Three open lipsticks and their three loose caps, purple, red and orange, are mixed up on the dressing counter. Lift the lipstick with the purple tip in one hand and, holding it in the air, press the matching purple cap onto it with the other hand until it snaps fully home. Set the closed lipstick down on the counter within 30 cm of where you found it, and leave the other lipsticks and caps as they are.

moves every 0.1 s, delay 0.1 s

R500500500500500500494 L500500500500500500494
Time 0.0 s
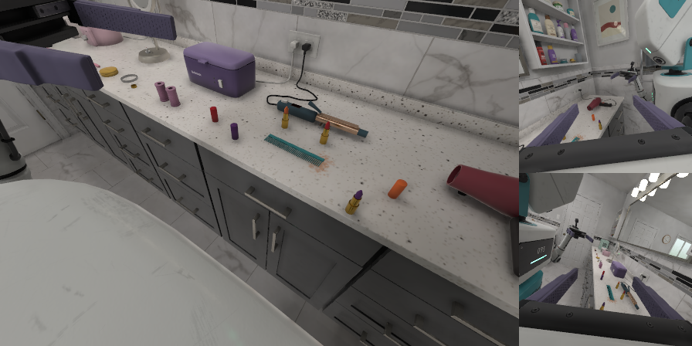C548 R570526265432507573571482568128e599591195 L471517309598509482482498402128e398583298

R500501503 L501504506500499501500
R500503508500500500488 L503509515499498502488
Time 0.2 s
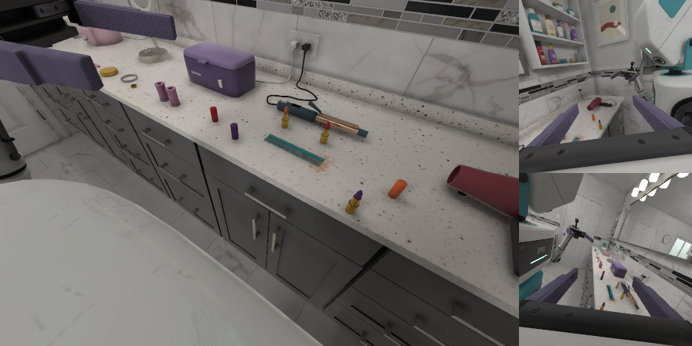C548 R570526265432507573571482568128e599591195 L471517309598509482482498402128e398583298

R500506516 L505515523497494505500
R499509523500500500482 L505518527496490509481
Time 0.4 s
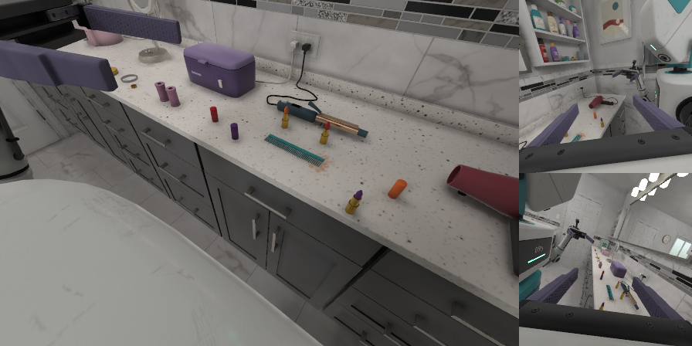C548 R570527268432507573571482568117e599591195 L472520313598511484484497401118e398583298

R499511528 L505519528495488512500
R499513531500500500494 L505519528495487512494
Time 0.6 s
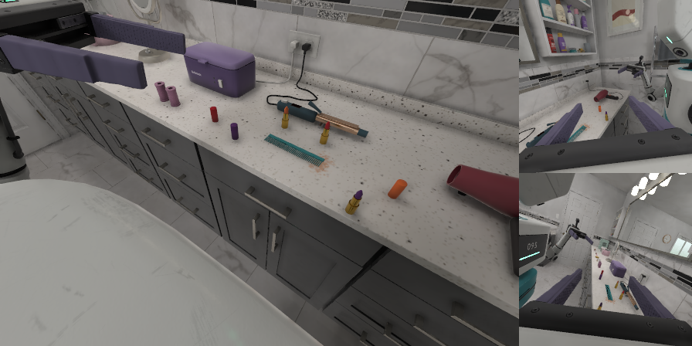C548 R570529273432507573571482568109e598592197 L474524319598518492493492401109e396582298

R498515533 L504519527495486512500
R497516532500501500494 L503519526495486512494
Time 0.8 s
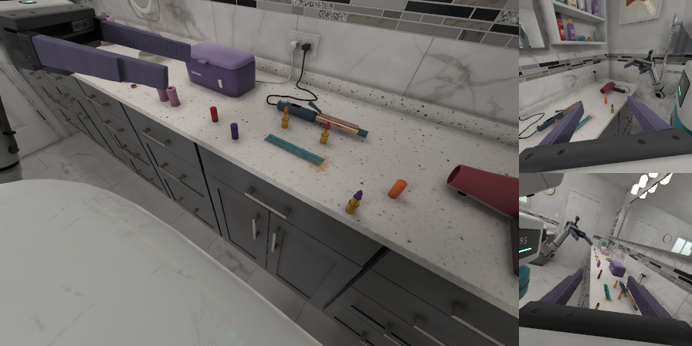C548 R570532280432507573571482568103e597593200 L475528325596527500503488401103e394579297

R496517531 L503519525496487512500
R495519530499502500494 L504519525496487512494
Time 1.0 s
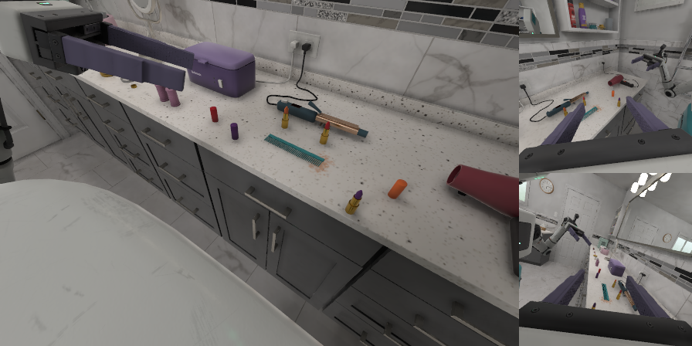C548 R569535287432507573571482568097e595594202 L475532331593536509515485402097e392576297

R494521528497504500500e488508508 L503520526495486512500
R493522526496507500494 L502520525495486512494
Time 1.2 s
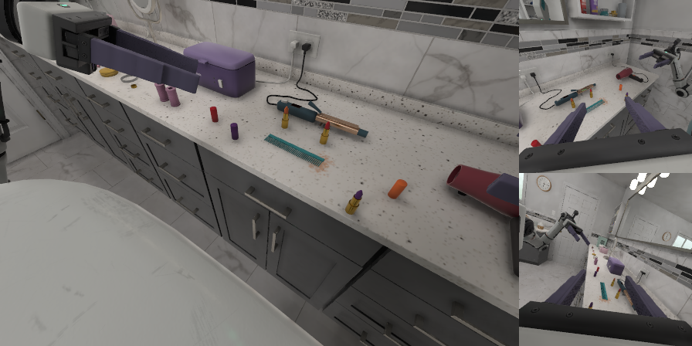C548 R568540294433508574572482567091e593595205 L476537336588544516526484405091e390572298

R493524523494510500500 L502520524495487512500
R492526519493511500493 L502520524495487511494
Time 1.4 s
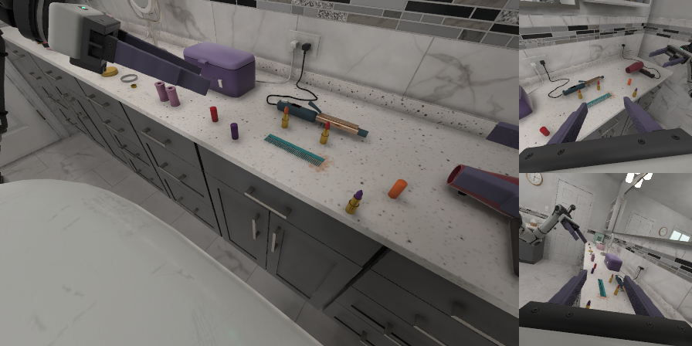C548 R566545299438510577576485563085e590597206 L477541342582553523537483409085e388568299

R491527515493511500500 L502520523495487511500
R489528511493511501494 L501521522495487512493
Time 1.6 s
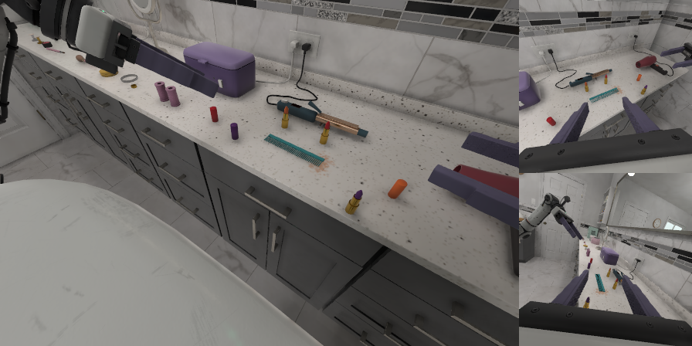C548 R564551303444515582581488557078e588599204 L477546347574561528547483413079e386562301

R488529506493511501500e481513488 L501522522495487512500
R488530502493510500494e479513487 L501522522496486512494
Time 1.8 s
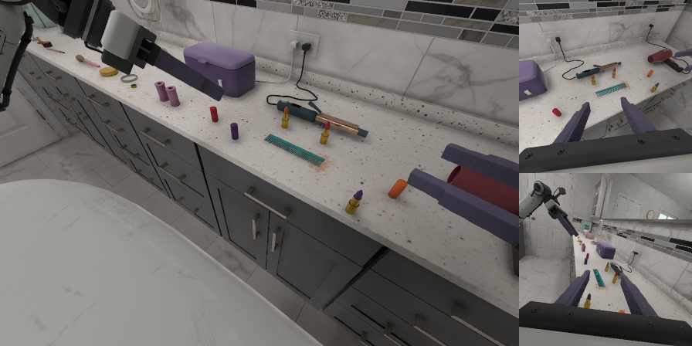C548 R562557305451519585586492551073e585601202 L478550352565569532556485419072e385556303

R488530499493510500500e479512485 L500522521496486512500
R489530496493510500494e479512483 L500522519495487512494
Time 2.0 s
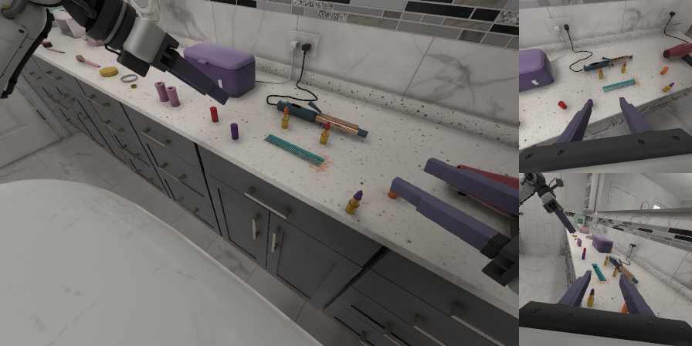C548 R559563306458523588589494545067e580605199 L478555357555575536566488426066e385550305

R490530494493510500500e477512482 L500523518495487511500
R491530493493510500494e475511482 L500524517495487511494
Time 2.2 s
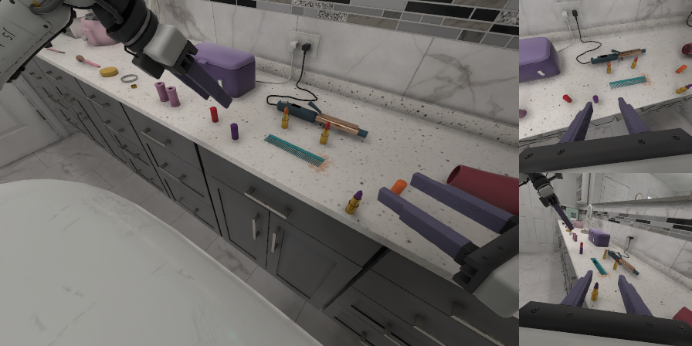C548 R557570305465527589593496538061e575607196 L478560361544581538574491433060e386542308

R492530494494510500500e475509482 L500529517496488511500
R494530495495508500500e476507483 L502535519497490509500
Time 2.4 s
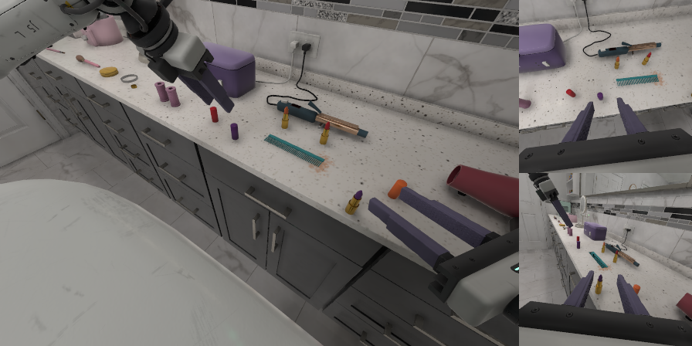C548 R555576303472532591595498530055e570609192 L478566365533586539580495441054e388534312

R496525497496505500500e482505486 L502536516498494506500
R497518499498503500500e489502489 L502530510
